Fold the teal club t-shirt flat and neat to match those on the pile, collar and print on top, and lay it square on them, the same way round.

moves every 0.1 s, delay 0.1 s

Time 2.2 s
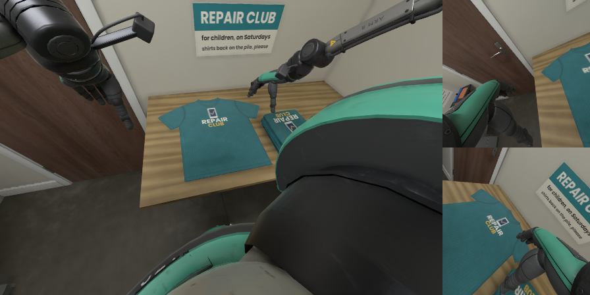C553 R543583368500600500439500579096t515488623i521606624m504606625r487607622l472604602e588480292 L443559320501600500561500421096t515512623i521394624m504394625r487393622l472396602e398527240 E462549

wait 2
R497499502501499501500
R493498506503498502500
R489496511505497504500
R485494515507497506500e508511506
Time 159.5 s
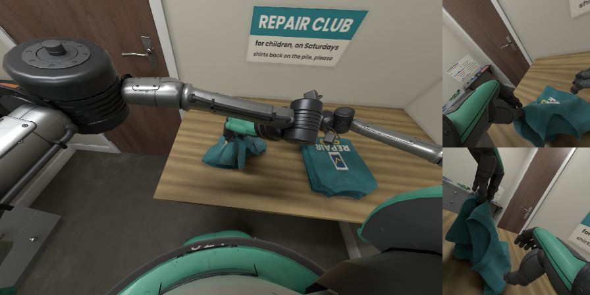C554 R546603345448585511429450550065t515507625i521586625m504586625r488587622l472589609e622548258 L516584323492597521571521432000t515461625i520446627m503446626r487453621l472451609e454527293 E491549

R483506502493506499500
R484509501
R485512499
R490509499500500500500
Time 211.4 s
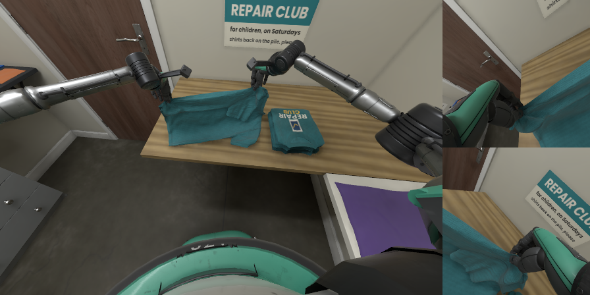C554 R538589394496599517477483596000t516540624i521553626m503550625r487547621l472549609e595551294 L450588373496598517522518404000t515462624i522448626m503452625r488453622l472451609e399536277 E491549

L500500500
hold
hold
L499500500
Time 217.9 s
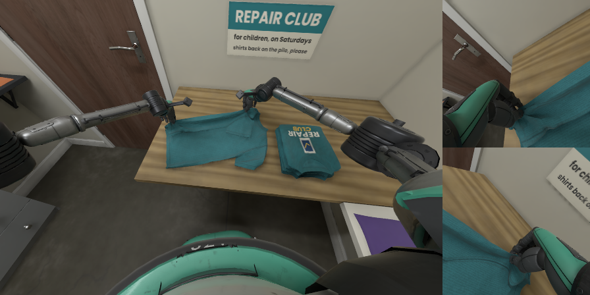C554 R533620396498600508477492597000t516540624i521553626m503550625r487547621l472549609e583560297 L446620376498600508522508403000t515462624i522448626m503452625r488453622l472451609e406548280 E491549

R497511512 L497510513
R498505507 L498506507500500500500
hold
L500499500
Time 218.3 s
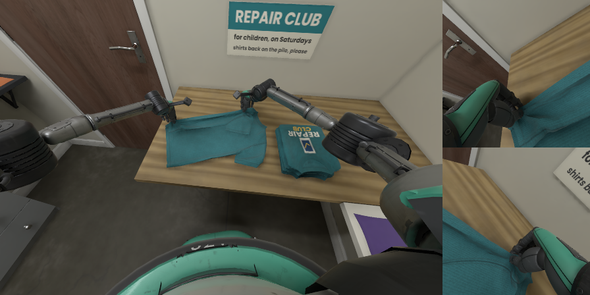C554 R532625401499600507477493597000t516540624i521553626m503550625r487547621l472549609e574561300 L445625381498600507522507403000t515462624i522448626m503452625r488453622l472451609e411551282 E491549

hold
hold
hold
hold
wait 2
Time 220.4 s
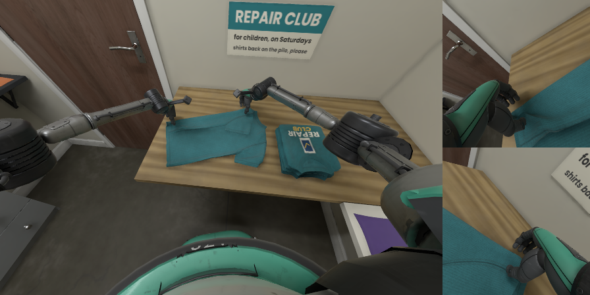C554 R532623402499600507477493597039t515520625i521574625m504573625r488574622l472576609e575560300 L445623381498600507522507403039t515480624i521426625m504426625r488426621l473424609e411550282 E491549

R500493500 L500493500
R500490499 L500489499
R501486498 L501486498
R501483497e509492501 L501484497
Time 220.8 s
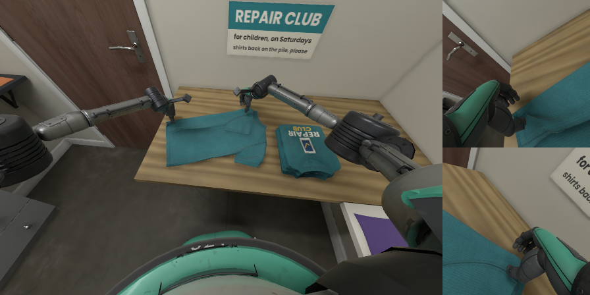C554 R532621402499600507477493597039t515520625i521574625m504573625r488574622l472576609e576559300 L445621381498600507522507403039t515480624i521426625m504426625r488426621l473424609e410548282 E491549

R501482497 L501482496
R501482495 L501482495
R501485493 L501484493
R502486491 L501487491
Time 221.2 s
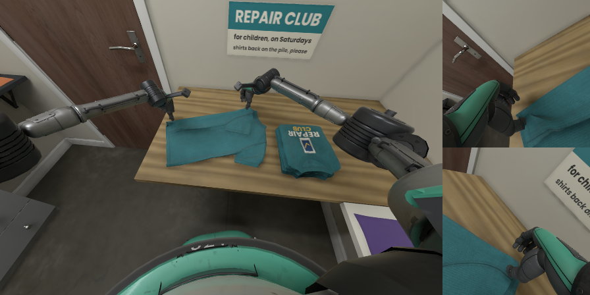C554 R532614400499600507477493597039t515520625i521574625m504573625r488574622l472576609e580557300 L446614380498600507522507403039t515480624i521426625m504426625r488426621l473424609e407545282 E491549

R502490485499500500500 L503490488499500500500
R502492477498501500500 L504492483499501500500
R500494466 L506493476499502500500e485493491
R500494456499501500500 L506494470499502500500
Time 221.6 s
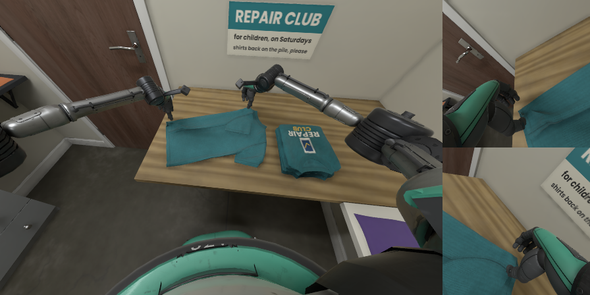C554 R533610394499600506478494597039t515520625i521574625m504573625r488574622l472576609e586556297 L447610375498600506522507403039t515480624i521426625m504426625r488426621l473424609e404543279 E491549

R500495447499501500500 L508496465498502499500
R500496443498501500500e533495476 L509496463498502499500
R500497442497501500500e530493477 L509497462
R500499445e526493479 L507498463498501500500
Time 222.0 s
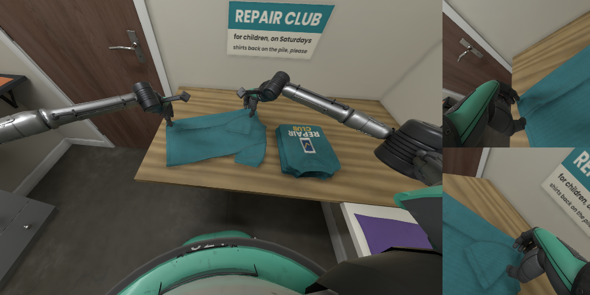C554 R533608375499600506480494598039t515520625i521574625m504573625r488574622l472576609e599556288 L450608362499600505519505402039t515480624i521426625m504426625r488426621l473424609e396542274 E491549

R500501451498501500500e521495481 L507501466498502500500
R500502456498501500500 L506501470498502500500
R500503460498501500500 L506503472498502500500
R500506462498501499500 L505506472498502500500
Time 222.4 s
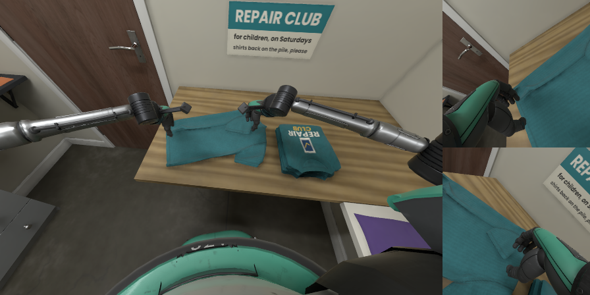C554 R533607355499600504481496598039t515520625i521574625m504573625r488574622l472576609e608553280 L452608349499600504517504402039t515480624i521426625m504426625r488426621l473424609e391541269 E491549

R500507465498501499500 L505507474
R501508468498501500500 L504508476499501500500e493499492
R501508471498501500500 L503508478499501500500
R500508473 L504508480498502500500
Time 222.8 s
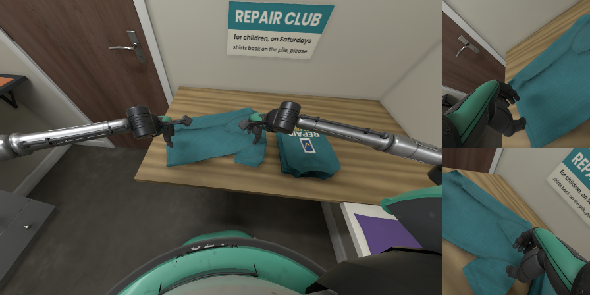C554 R533610341500600502483498598039t515520625i521574625m504573625r488574622l472576609e613553275 L454610338499600502515502401039t515480624i521426625m504426625r488426621l473424609e388542265 E491549

R500508477 L504508481
R500508479499501500500 L503507484
R500507483 L502507486
R500506486 L502506489499501499500
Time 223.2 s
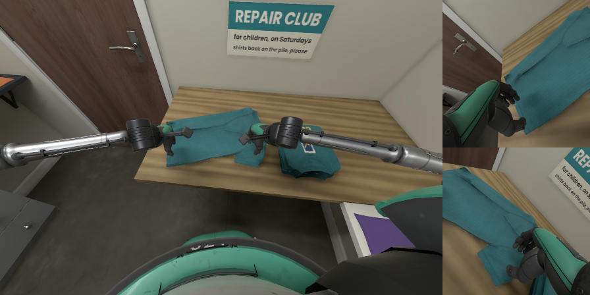C554 R533613331500600501484499599039t515520625i521574625m504573625r488574622l472576609e615552271 L455613331499600501514501401039t515480624i521426625m504426625r488426621l473424609e386543263 E491549

R500503492 L501503493
hold
hold
R500500500
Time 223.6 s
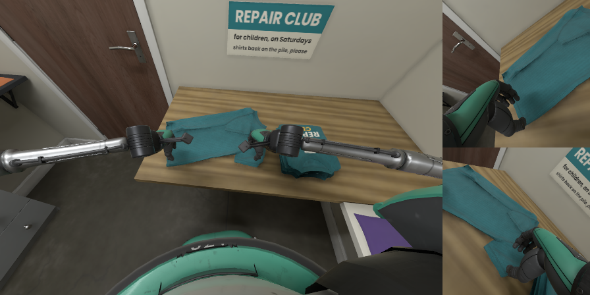C554 R533615327500600500484500599039t515520625i521574625m504573625r488574622l472576609e616553270 L456615327500600500513500401039t515480624i521426625m504426625r488426621l473424609e386544261 E491549

hold
R501502500t500504500i500499500r500498500l500498500 L500502500r500502500l500503500
R503505501t501508499i500496500m500499500 L500506501500498501500t500492500i500503500m500502500
R505510502499501500500t500503500i500499500 L499510502500497501500t500498500i500501500l500502500
R507514502t500499500i500499500m500498500 L499513504501496500500t500495500i500502500
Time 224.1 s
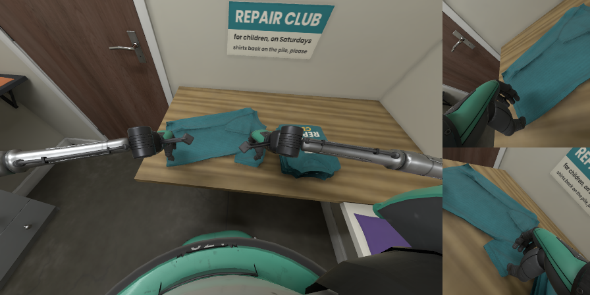C554 R534616327500600500484500599033t516525624i521571625m504573625r488572622l472574609e616553270 L456616328500600500514500401034t515477624i521428625m504427625r488428621l473427609e386544262 E491549

R508516502500502500500 L498515504501496500500t501486497i500508499m500505499
R508516503 L498516504500495500500t500499500i500501500m500501500
R507514503500502500500 L499515503500496500500t500505501
R506512502 L499512503500497500500t499509502
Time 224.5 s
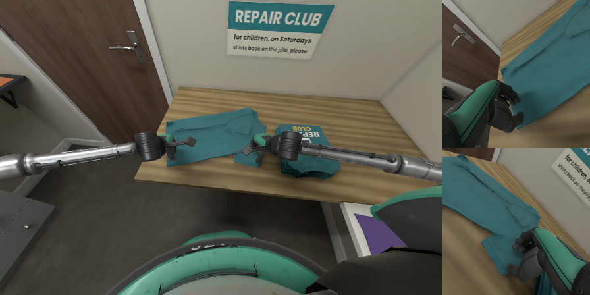C554 R537622329500600500486500599034t515523624i521571625m504571625r488572622l472574609e616554268 L455623329500600500520500402025t516470623i521431625m504430625r488428621l473427609e388547263 E491549

R504509501 L499508502500498500500
R502504500
L500500500
hold
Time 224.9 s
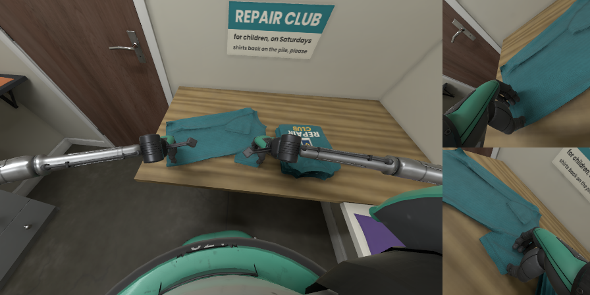C554 R538625329500600499487501599034t515523624i521571625m504571625r488572622l472574609e616554268 L455625330500600500522500403033t515477625i521429625m504429625r488428621l473427609e389549264 E491549

hold
hold
hold
L501499499
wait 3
L500500500
R500502500 L500502500
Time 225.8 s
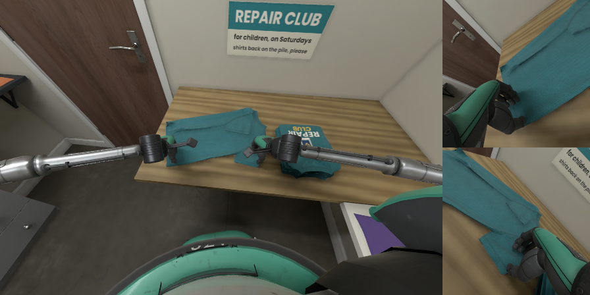C554 R538625329500600499487501599034t515523624i521571625m504571625r488572622l472574609e616554268 L455625330500600500522500403033t515477625i521429625m504429625r488428621l473427609e389549264 E491549

R500506500 L500506500
R500509500501501500500 L500509500
R500509500 L499510500
R500508500 L499508500
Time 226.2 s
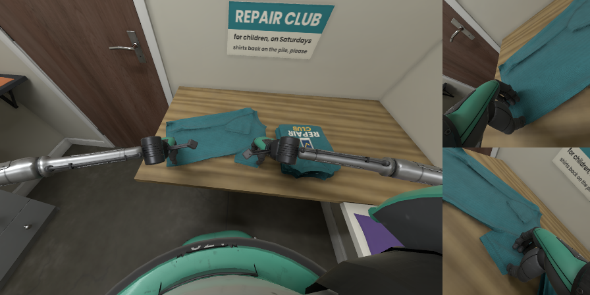C554 R538628329500600500488500599034t515523624i521571625m504571625r488572622l472574609e616555268 L455628330500600500522500403033t515477625i521429625m504429625r488428621l473427609e390550264 E491549

R500505500 L500505500
R501505499 L500504500
R501504500 Li500500501
hold
L500503500m499500501
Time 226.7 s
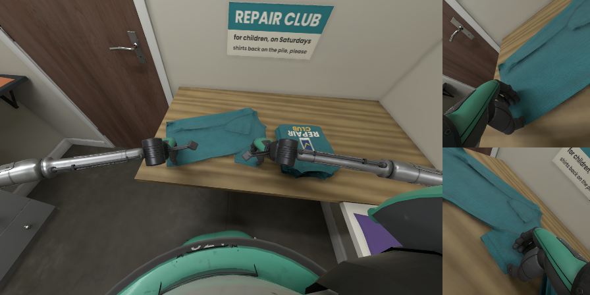C554 R538629329500600500488500599034t515523624i521571625m504571625r488572622l472574609e615556268 L455629331500600500522501403033t515477624i521430625m504429625r488428621l473427609e390551265 E491549

R501503500 Lm499499501
Rm501500501 Li500499500
Rt501499501
Li500498500
R500503500
Rm500501500 Lt501499499
Li501498500
Rt501498500 Lm500498500
Rt500504500i500496500m500496500r500496500l500497500 Lt500498500i500502500m500503500r500503500l500503500
R501503500t500506500i500495500m500495500r500494500l500495500 L500502500t500497500i500503500m500505500r500505500l500505500
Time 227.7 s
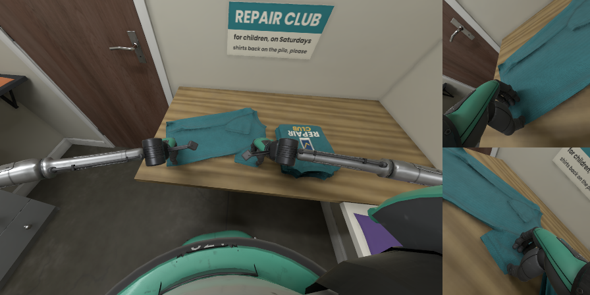C554 R538629329500600500488500599034t515523625i521571625m504571625r488572622l472574609e615556268 L455629330500600501522501403032t515477624i521429625m504430625r488428621l473427609e390551264 E491549

Ri500495500m500495500r500494500l500495500 Lt500497501i500504501l500505500
Rt501506500i500494500m500495500r500494500l500495500 L500503499i500504500m500505500r500505500l500505500
Rt501506500i500495500m500495500r500494500l501495500 Lt500497500i500505500m500505500r500505500l500505500
Rt501506500i500494500m500494500r500494500l501494500 Lt500495500i500506500m500505500r500505500l500505500
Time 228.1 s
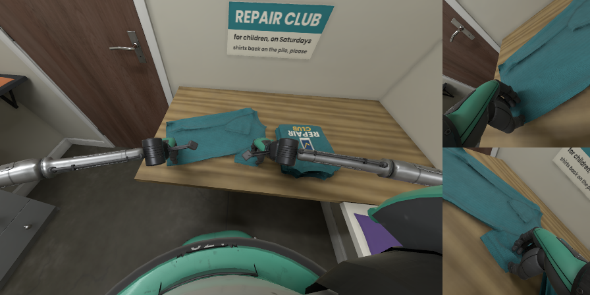C554 R538629329500600500488500599023t515527625i521565626m504565626r488564622l472568609e615556268 L455629330500600501522501403025t515474625i521433625m504435625r488435621l472433609e390551264 E491549

Rt500507500i500494500m500494500r500494500l500495500 Lm500505500r500505500l500505500
R501502501t500507500i500494500m500494500r500494500l500495500 Lt500496500i500506500m500505500r500505500l500505500
Rt500507499i500494499m500494499r500494500l500495500 Lt500495500i500506500m500505500r500505500l500505500
R501503501t500508499i500493499m500494499r500494499l500495500 Lt500495500i500507500m500505500r500505500l500505500
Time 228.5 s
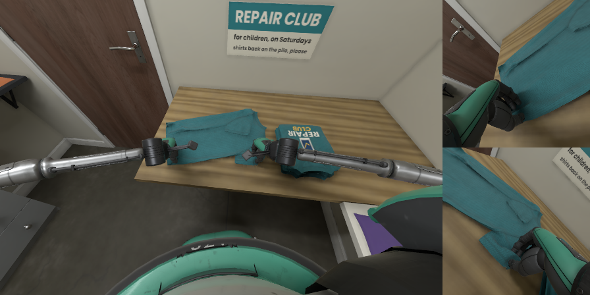C554 R538628329500600500488500599009t515534625i521558626m504558626r488557622l472561609e615556268 L455629330500600501522501403015t515470624i521439626m504441625r488441622l472440609e390551264 E491549

R500503500i500494500m500494500r500494499l500495500 L500503499t500495500i500507499m500505500r500505500l500505500
Rt500502500i500495500r500494500l500495500 Lt500495500i500508499m500505500r500505500l500505500
Ri500493499m500494500l500494500 Lt500495500i500507499m500505500r500505500l500505500
Rt501501499i500493498m500493499r500497500l500494500 Lt500494500i500506500m500505500r500505500l500505500
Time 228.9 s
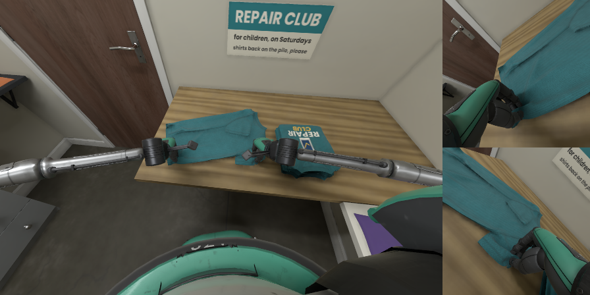C554 R538628329500600501488499599003t514536625i521553626m504553626r488549622l472555609e615556268 L455629330500600501522501403003t515464625i521446626m504447625r488447622l472446609e390551264 E491549

Rt501506499i500497499m500498499 Lt500493500i500506499m500505500r500505500l501504500
Rt502519494i499492497m500496497 Lt500494499m500503500
Rt503530489i498487494m500494496 Lt501483495i499509497m501505498
Rt504534484i497482492m500491495 Lt502472489i498515494m501508496
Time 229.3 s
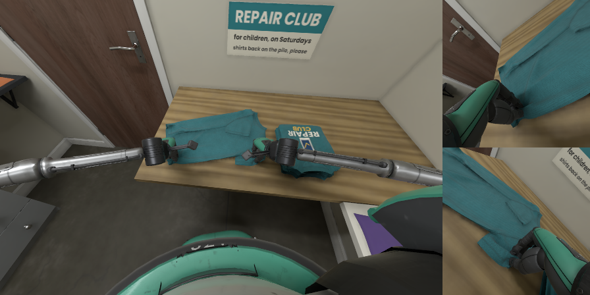C554 R538629329500600501488499599000t515536625i522552626m504552626r488547622l472549609e615556268 L455628330500600501522501403000t515463626i521449626m503450626r488453622l473451609e390551264 E491549

Rm501491495 Lt504465484i498519492m501510495
Ri497482492
R501503500 Lt504465483
L499503499500499500500
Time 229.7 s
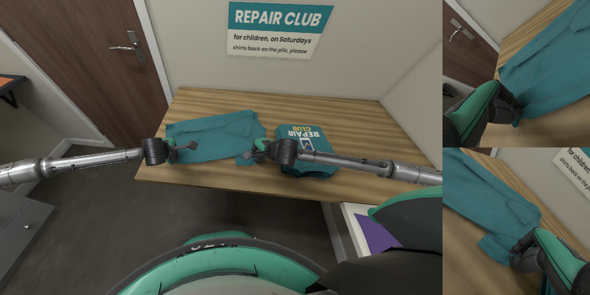C554 R538629329500600501488499599000t515539624i523552626m504552626r488547622l472549609e615556268 L455628330500600500522500403000t514462626i520449626m502453625r488453622l473451609e390551264 E491549

Rt504530486
hold
hold
hold
L499503500
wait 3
L499504500
hold
L499503500
hold
R501504500
hold
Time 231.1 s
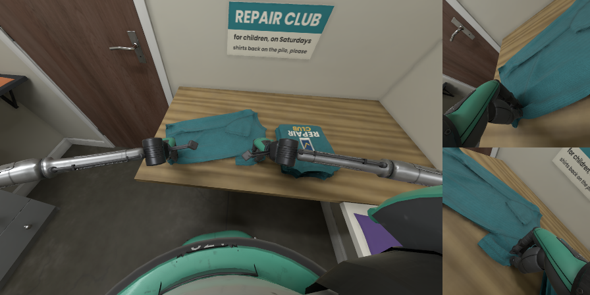C554 R538629329500600501488499599000t515540624i522552626m504552626r488547622l472549609e615556268 L455629330500600501523501403000t514462626i520449626m502453625r488453622l473451609e390551265 E491549

hold
R501500500 L499502499
R501495500499500499500 L499500498
R501490501 L499498498
R500486502500499500500 L500496498
R500484502500499500500 L500494498
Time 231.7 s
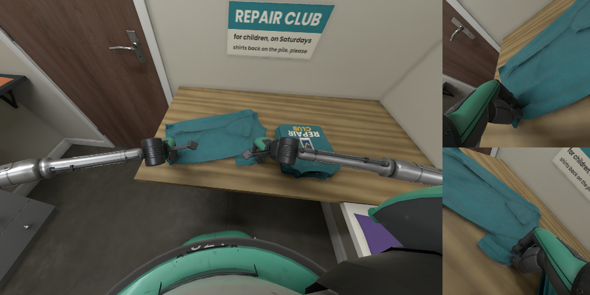C554 R538627329500600500488500599000t515540624i522552626m504552626r488547622l472549609e615555268 L455628330500600500523500403000t514462626i520449626m502453625r488453622l473451609e390551264 E491549

R499484502 L500493498
R499483503499499500500 L500493499499501500500
R499483504 L500493500
R499484506500499500500 L500493500
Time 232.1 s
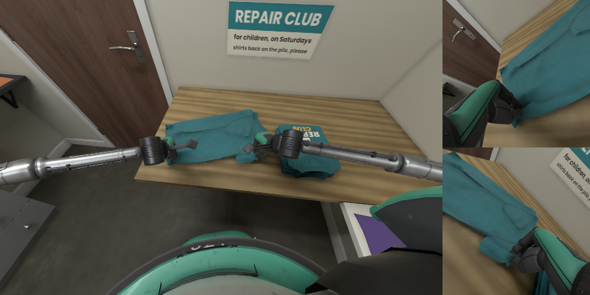C554 R538621330500600500487500599000t515540624i522552626m504552626r488547622l472549609e616553268 L455626329500600500523500403000t514462626i520449626m502453625r488453622l473451609e389550263 E491549

R499484508500499500500 L500494500
R497484513500498500500 L499494501
R496484519 L499494503
R494485525500498500500 L498494505
